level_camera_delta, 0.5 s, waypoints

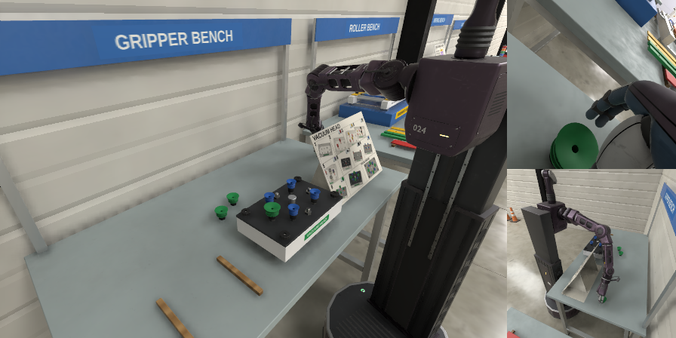R 336 583 1311, 0 100 0, 75 0 66, 62, tips 13 2 105, 20 76 106, 5 76 106, -8 33 55, -18 33 50. Base. Camera 635, -1 47 88, 100 3 0

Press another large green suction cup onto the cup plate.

R500523499500500500486t500507500i500493500m500491500r500500500l501500500
